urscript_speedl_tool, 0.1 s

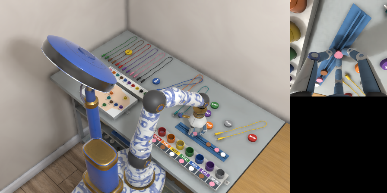R 286 1463 1129, -1 100 0, 69 1 72, 21, tips 0 -18 147, 15 9 148, -17 10 148. Base. Camera 1487, 1 73 69, 100 -2 0

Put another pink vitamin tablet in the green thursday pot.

speedl(in_tool([0.000, 0.000, -0.010, 0.00, 0.00, 0.00]), a=5)
rq_move(246)
set_thumb([0.000, 0.019, -0.012])
set_index([-0.031, -0.019, -0.013])
set_middle([0.027, -0.015, -0.013])
set_base([0.000, 0.000, 0.00])
